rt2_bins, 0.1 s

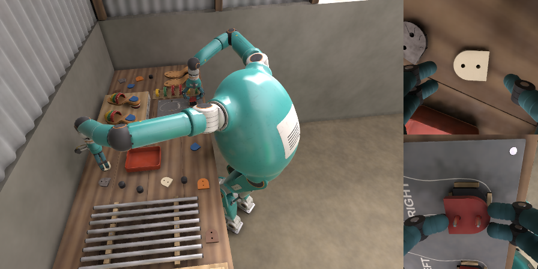R 428 -126 51, 4 8 -100, -74 -67 -8, 38, tips 0 -31 131, 12 24 131, -12 24 130. L 506 515 54, -2 1 -100, 91 -41 -2, 74, tips 0 46 146, 12 -45 147, -12 -45 146. Base. Camera -348 818 956, 43 -56 -71, -82 -58 -4

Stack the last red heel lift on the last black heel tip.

0 128 128 121 128 128 128 207 128 128 128 128 128 128 128 128 128 128 128 128 128 128 128 105 128 128 128 128 128 128 128 128 128 128 128 128
